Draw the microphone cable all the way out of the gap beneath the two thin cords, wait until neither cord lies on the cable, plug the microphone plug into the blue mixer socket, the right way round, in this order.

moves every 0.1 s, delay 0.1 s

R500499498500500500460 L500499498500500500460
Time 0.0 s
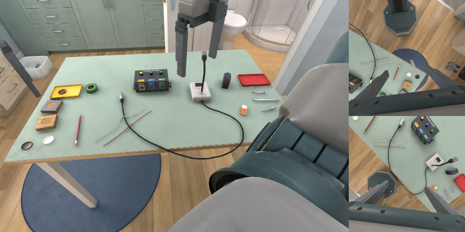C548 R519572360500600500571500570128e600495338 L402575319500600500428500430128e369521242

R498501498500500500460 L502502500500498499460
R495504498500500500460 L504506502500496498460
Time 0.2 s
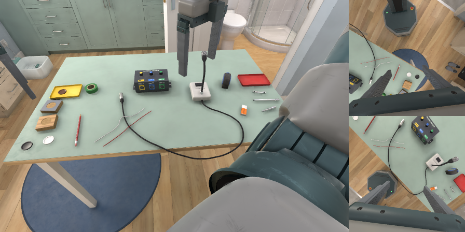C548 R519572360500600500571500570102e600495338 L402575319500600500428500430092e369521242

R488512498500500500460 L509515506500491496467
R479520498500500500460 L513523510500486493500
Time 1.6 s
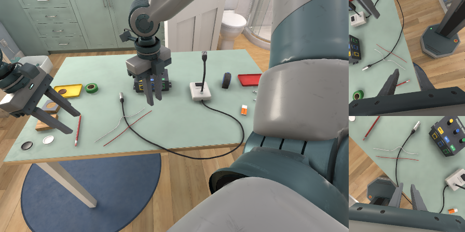C548 R483608359501600500570499571027e556494358 L422611337534594509499510400055e370547251

R462537497e452526518 L520534517500478489500
R463537497e456532518 L518534517500478489500
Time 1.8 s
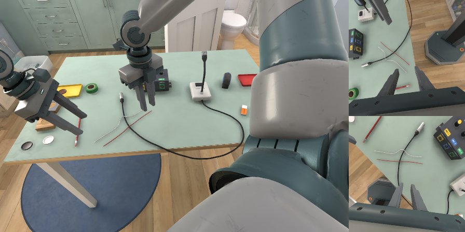C548 R476615359501600500570499571027e548498362 L426617340538592513513509401055e370552251

R465538497e458533516 L517534516500478489500
R468538498 L516535516500479490500
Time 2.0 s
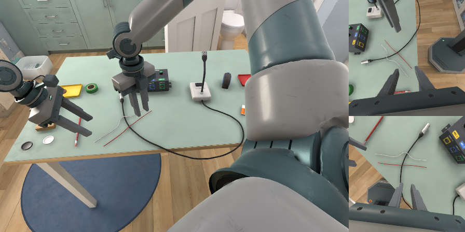C548 R470621358501600500570499571027e541503365 L429623343542589518526507404055e370557251

R474535498500499501500 L515534513500480490500
R479530498 L512532511500481491500
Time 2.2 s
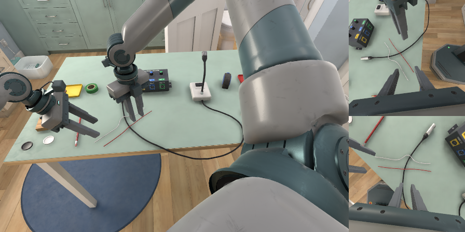C548 R464630358501600500570500571027e530510367 L432631347545586524541504409055e371565251

R486523498 L508525507500485493500
R491515498 L505517505500490495500
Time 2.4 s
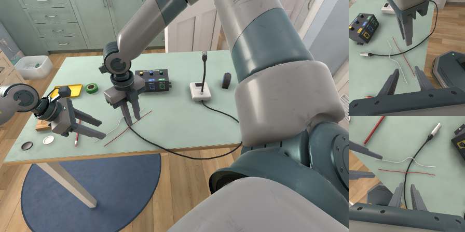C548 R462634358501600500570500572027e528512368 L434635348546584527548502412055e371567251

R495508499 L503509502500494497500
hold
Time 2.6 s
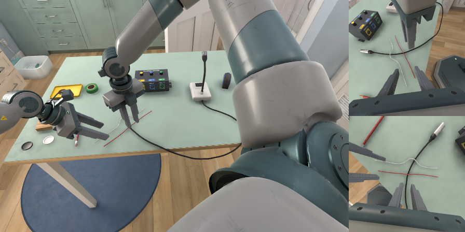C548 R460636358500600500570500572027e525514368 L435638349547583530553500415055e371570250

R499501499
L500500499
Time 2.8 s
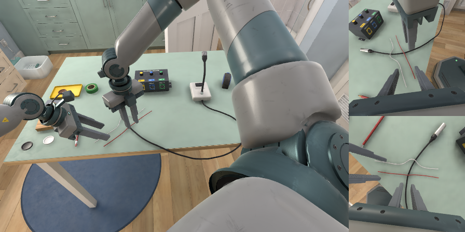C548 R460637358500600500570500572027e524514368 L435638349547583531555500416055e371571250

hold
hold
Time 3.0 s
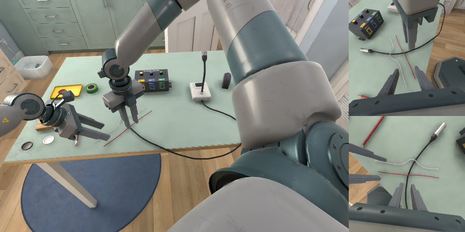C548 R460637358500600500570500572027e524514368 L435639349547583531555500416055e371571250

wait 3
L500498498
R501498497 L500497497
hold
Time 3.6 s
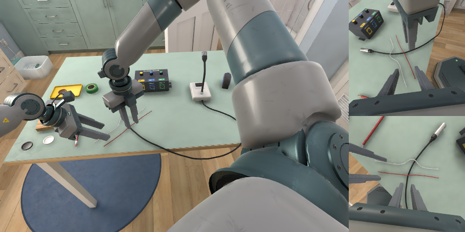C548 R460637358500600500570500572027e524514368 L435639349547583531555500416055e371571250

hold
hold
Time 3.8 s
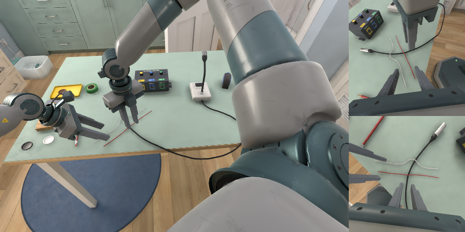C548 R460637358500600500570500572027e524514368 L435638349547583531555500416055e371571250

hold
R500506499500500500497 L501509499500500500478
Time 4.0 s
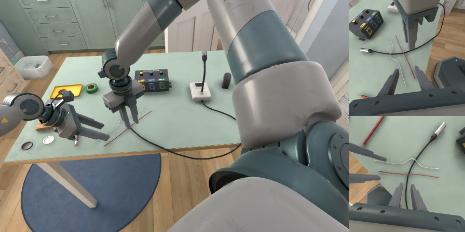C548 R460637358500600500570500572027e524514368 L435638349547583531555500416055e371571250

R500514498 L501518499
R500524498 L501522499
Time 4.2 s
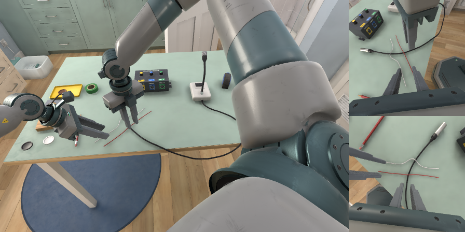C548 R460638358500600500570500572024e524514369 L435640349547583531555500416033e371571250

R500528498 L500519499
R500525498 L500514499501500500500
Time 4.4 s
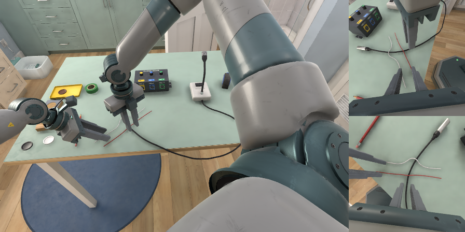C548 R460642358500600500570500572024e522516369 L435644349547583530555500416033e372574250

R501518498 L500511499
R500510498
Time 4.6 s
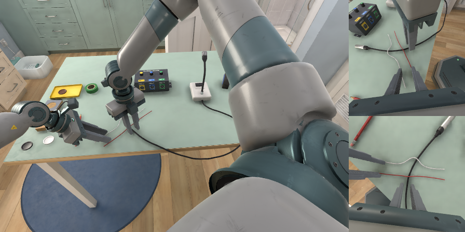C548 R460647357500600500570500572024e520519369 L435646349547583531554500416033e373576250

L500502499
hold
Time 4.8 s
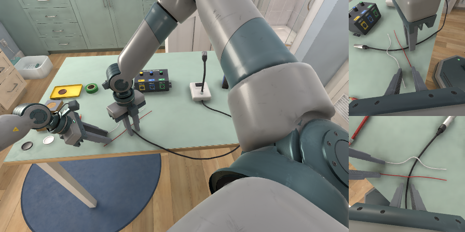C548 R460649357500600500570500572024e519521370 L435647349547583531555500416033e373577250

R500499499501500500495
hold
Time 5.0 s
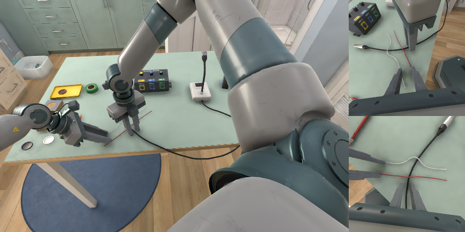C548 R460649357500600500570500572023e519521370 L435648349547583531555500416033e373577250

hold
hold
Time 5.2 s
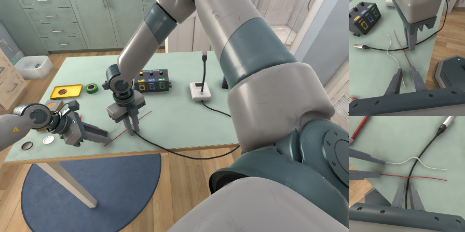C548 R460649357500600500570500572019e518521370 L435648349547583531555500416033e373577250

hold
R501499499500500500495
hold
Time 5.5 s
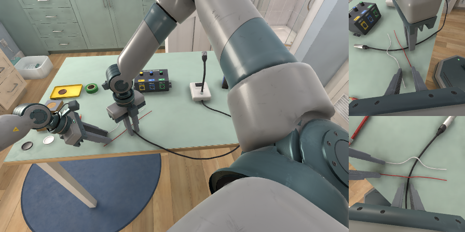C548 R460649357500600500570500572013e518521370 L435648349547583531555500416033e373577250

R500499499500500500487
R500499499
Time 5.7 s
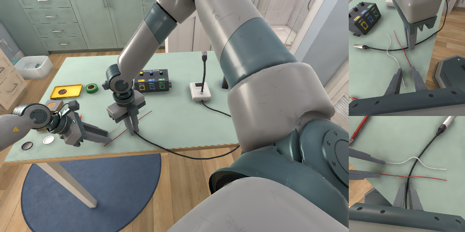C548 R460649357500600500570500572014e519521370 L435648349547583531555500416033e373577250

hold
hold
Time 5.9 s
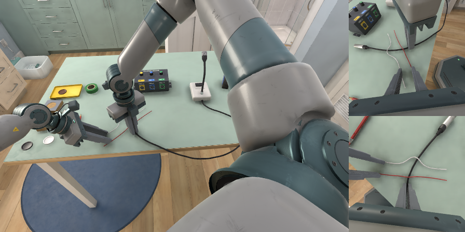C548 R460649357500600500570500572006e519521370 L435648349547583531555500416033e373577250

R504499501
R510499506e512505504
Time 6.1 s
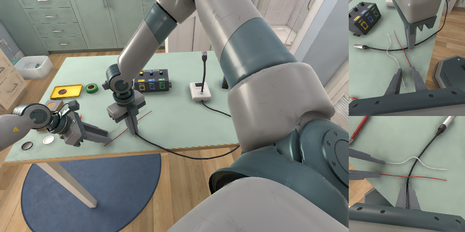C548 R460649357500600500570500572006e519521370 L435648349547583531555500416033e373577250

R520499513
R530499520
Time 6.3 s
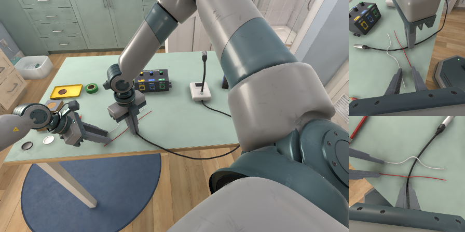C548 R461649358500600500570500572006e520521370 L435648349547582531555500416033e373577250

R538499527
R540499531
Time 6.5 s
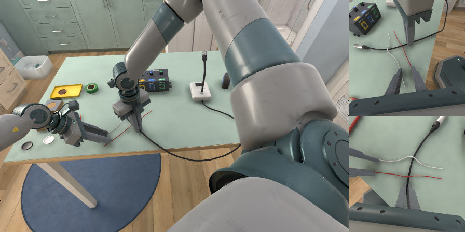C548 R465649361500600500570500572006e525522371 L435647349547582531555500416033e373577250

R540499535
R536499538
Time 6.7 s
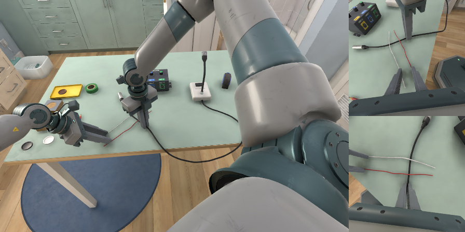C548 R472649366500600500570500572006e533522372 L435647349547583531555500416033e373577250

R533499540
R530499542
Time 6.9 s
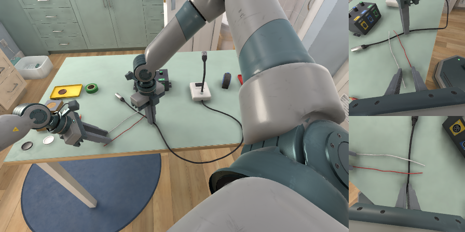C548 R479649373500600500570500572006e541523373 L435647349547583531555500416033e372577250

R527499544
R523499547e515508501
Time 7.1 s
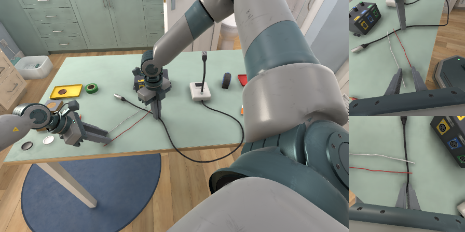C548 R484649380500600500570500572006e547524373 L435647349547583531555500416033e372577250

R522498546501501500500e510504500
R525496543501503500500e512502499
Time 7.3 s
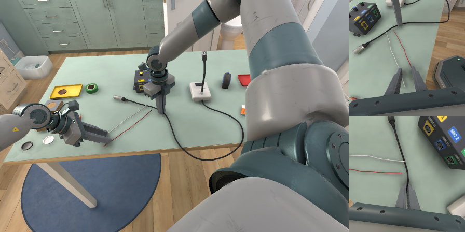C548 R488649388500600500570501572006e551526373 L435647349547583531555500416033e372577250

R533492526501507500500e523500497
R544487502500512500500
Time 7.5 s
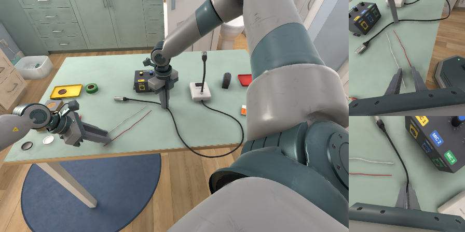C548 R492648396500600500570500571006e553526373 L435647349547583531555500416033e372577250

R552487479500515499500
R555489466500515499500
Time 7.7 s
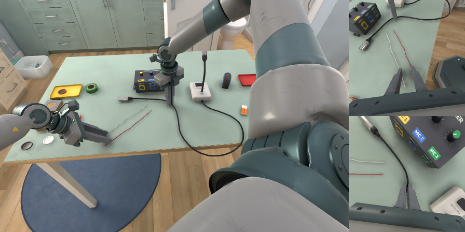C548 R499647398500600500574500567006e560525371 L435647349547583531555500416033e373577250

R552495463500513499500
R547501466500510499500
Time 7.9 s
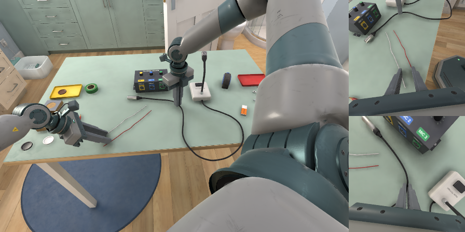C548 R508645393500600500580500560006e570523369 L435647349547583531555500416033e372577250

R538505472500507499500
R527505480
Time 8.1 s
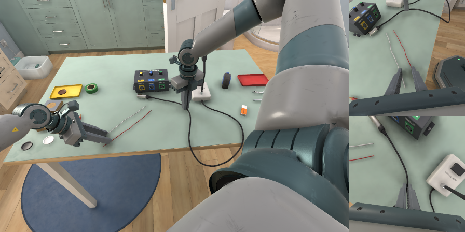C548 R516645388500600501584500554006e579524365 L434647349547583531555500416033e372577250

R516503487500502500500
hold
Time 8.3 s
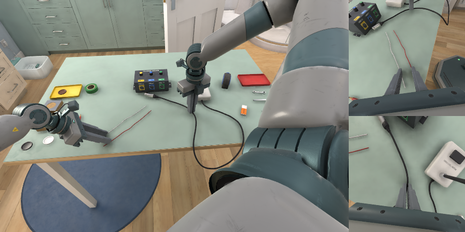C548 R522646384500600501586500551006e585525363 L434647349547583531555500416033e372577250

hold
hold
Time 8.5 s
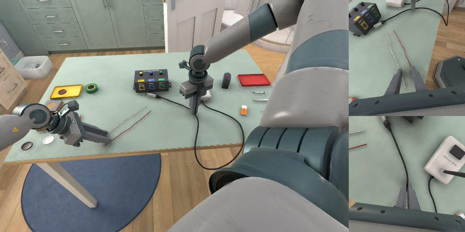C548 R523647382500600500586500551006e588526362 L434647349547582531555500416033e372577250

hold
hold
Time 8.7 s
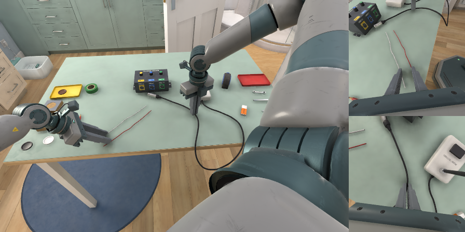C548 R524647382500600500586500551006e588526362 L434647349547582531555500416033e372577250

L500500499500500500500
hold
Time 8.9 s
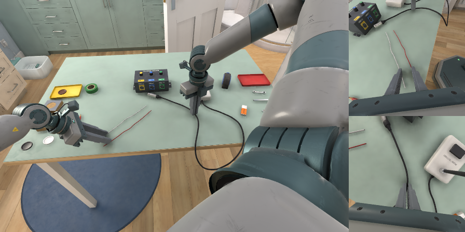C548 R524647382500600500586500551006e588526362 L434647349547582531555500416033e372577250

R503499496
R508499492
R516499486
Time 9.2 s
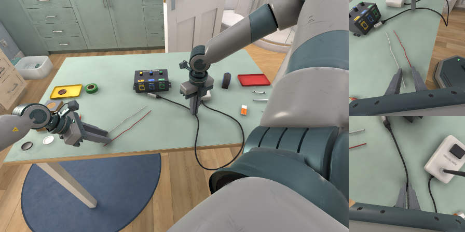C548 R524647382500600500586500551006e588526362 L435648349547582531555500416033e372577250

R524498480
R525498478
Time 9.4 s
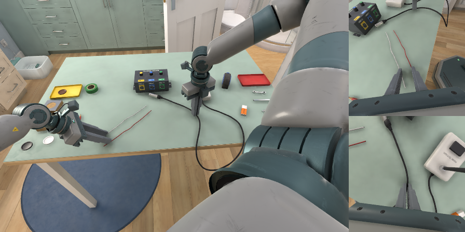C548 R526647380500600500586500551006e591527361 L435648349548582531555500416033e372577250

R521499481
R513499488
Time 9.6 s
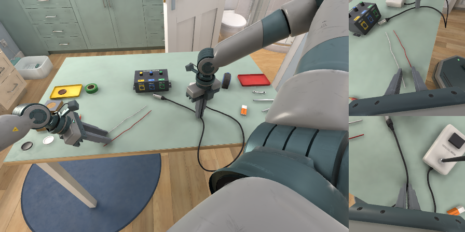C548 R530647377499600501586500551006e598530357 L434647349547582531555500416033e372577250

hold
hold
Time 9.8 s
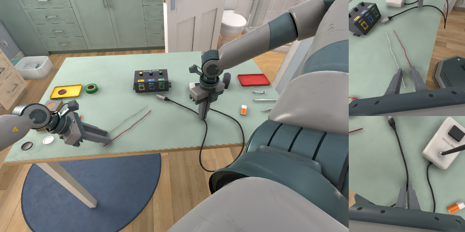C548 R532647374499600501586500551006e601531356 L434647350547582531555500416033e372577250

L500500498
hold
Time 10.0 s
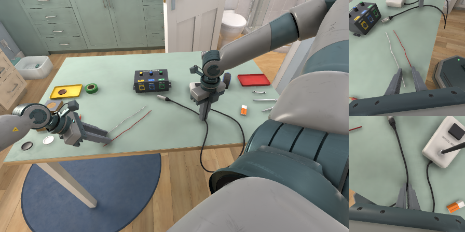C548 R533647374500600500586500551006e601530355 L434648350547582531555500416033e372577250

hold
hold
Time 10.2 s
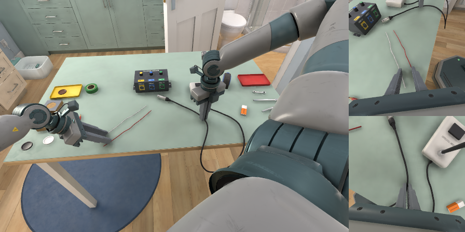C548 R533647374500600500586500551006e601530355 L434647349547582531555500416033e372577250

R500498498500500500515
hold
hold
